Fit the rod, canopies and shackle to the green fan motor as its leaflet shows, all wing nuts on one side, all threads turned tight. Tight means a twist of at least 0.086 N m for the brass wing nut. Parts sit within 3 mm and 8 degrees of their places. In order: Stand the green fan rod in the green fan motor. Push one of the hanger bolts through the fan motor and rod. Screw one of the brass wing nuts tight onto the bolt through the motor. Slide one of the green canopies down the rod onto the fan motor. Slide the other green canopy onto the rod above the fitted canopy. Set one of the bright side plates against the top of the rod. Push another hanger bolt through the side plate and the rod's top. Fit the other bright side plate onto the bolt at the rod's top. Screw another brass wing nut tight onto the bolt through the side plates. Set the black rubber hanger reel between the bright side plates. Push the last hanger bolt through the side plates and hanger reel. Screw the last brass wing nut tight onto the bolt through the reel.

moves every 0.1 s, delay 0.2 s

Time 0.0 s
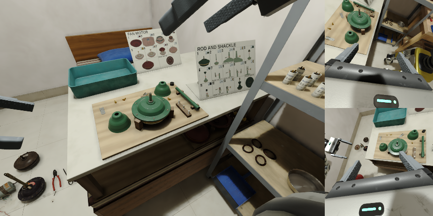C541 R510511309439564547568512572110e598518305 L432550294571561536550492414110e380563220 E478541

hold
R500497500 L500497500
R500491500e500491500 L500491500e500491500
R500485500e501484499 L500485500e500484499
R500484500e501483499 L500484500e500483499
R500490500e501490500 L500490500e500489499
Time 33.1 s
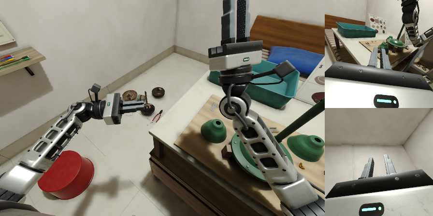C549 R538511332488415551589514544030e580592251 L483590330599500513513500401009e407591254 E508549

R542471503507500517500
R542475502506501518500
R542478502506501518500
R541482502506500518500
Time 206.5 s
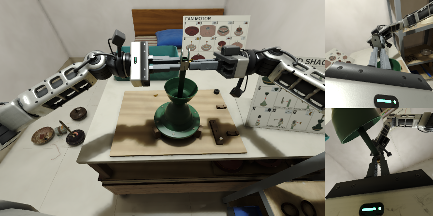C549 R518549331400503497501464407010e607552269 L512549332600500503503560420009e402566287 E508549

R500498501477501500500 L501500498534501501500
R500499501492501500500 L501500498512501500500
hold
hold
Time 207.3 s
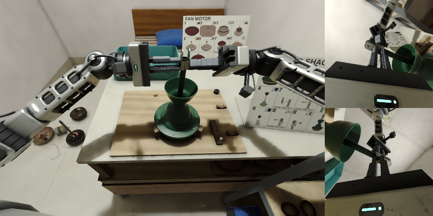C549 R518549331400502497501434425010e608550269 L512549331600499502502592460009e404569286 E508549

R503498501542500502500 L498500500440501499500
R502502500541500501500 L498500500440500499500e490481505
R500502500540500501500 L500500500441500498500
R500501500540499501500 L500500500442500498500
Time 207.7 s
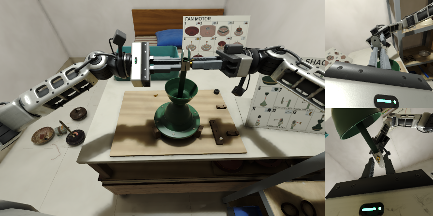C549 R520548331400502498502480402028e607553269 L512549331600499502502539408009e401564287 E508549

R500501500540499501500 L500500500442501499500
R500501500539499501500 L500500500442501499500e494480506
R500501500539499501500 L500500500442500499500
R500500500540500502500 L500500500443500499500
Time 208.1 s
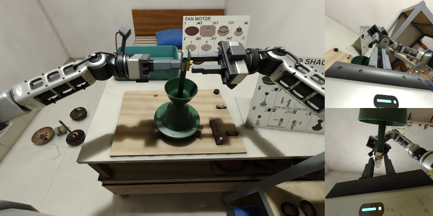C549 R520549331400502498503539408028e605557268 L512549331600499502501455411009e398557289 E508549

R499500500540500502500 L500500500443501499500
R499500500539499501500 L500500500442501499500
R500500500539499501500 L500500500442500499500
R500500500540500501500 L500500500442500499500
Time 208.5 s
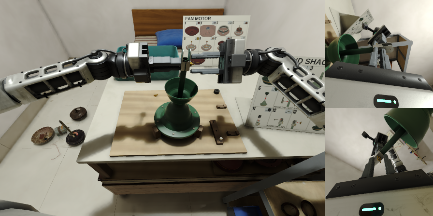C549 R520549331400501498502584445028e603562268 L512549331600499502500403476009e396550291 E508549

R500500500540500501500 L500500500443501499500
R500500500539499501500 L500500500443501499500
R500500500539499501500 L500500500442500499500
R500500500540499501500 L500500500442500499500e499481503
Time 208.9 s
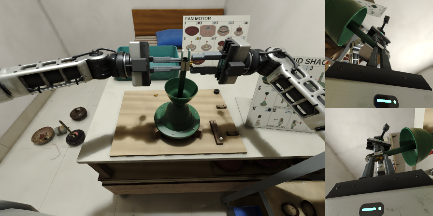C549 R520549331400502498502600501028e600566268 L512549331600499502498419558009e396543293 E508549

R500500500540500501500 L500500500443501498500
R500501500539500501500 L500500500443501498500
R500500500539499501500 L500500500442501499500
R499500500540499501500 L500499500442501499500
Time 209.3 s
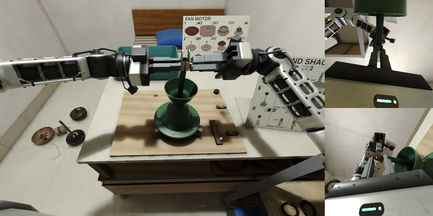C549 R520549331400502498500583556028e597570267 L512549331600499502498491600009e396536294 E508549

R497500500540499501500 L500499500443500499500
R495499500537499501500 L501500499447500499500
R496500500523500501500 L501500499466500499500
L500500500
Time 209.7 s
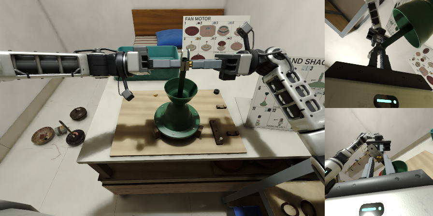C549 R519549331400502498499537593028e593573268 L512549331600500502499569572009e397529296 E508549

R500500500501500500500 L500500500498500500500
hold
hold
R500500500500500500472
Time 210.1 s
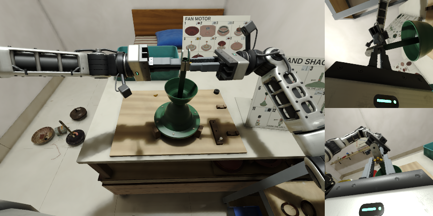C549 R518549331400502498498517598028e592574268 L512549331600500502499588548009e397527296 E508549

hold
hold
hold
R500500500497500500500 L500499500504500500500
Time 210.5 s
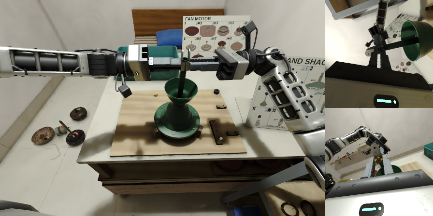C549 R518549331400502498498517598023e592574268 L512549331600500502499588548009e397527296 E508549

R500500500484500500500 L500499500524500500500e499504500
R500500500469500499500 L500500500546500501500
R500500499461500499500 L500500500556500501500
R499501498459500499500 L500500500558500501500
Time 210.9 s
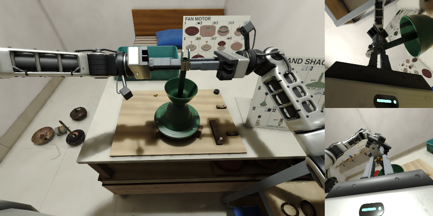C549 R518549332400501498498532595023e592574268 L512549331600500502499574567009e397528296 E508549

R500501500459500499500 L500500500558500501500
R500501500460500498500 L500500501558499501500
R500501500460501498500 L500500501557499501500
R500500500460501498500 L500500500557499501500
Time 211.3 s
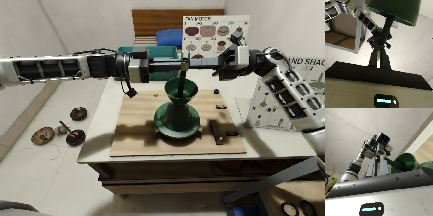C549 R518549331400501497499580560010e596571268 L512549331600500502498497600009e396535295 E508549

R500500500460501499500 L500500500558499501500
R500500500461501499500 L500500500558499501500
R500500500461501499500 L500500500558499501500
R500500500460500499500 L500500500557500501500e501513497
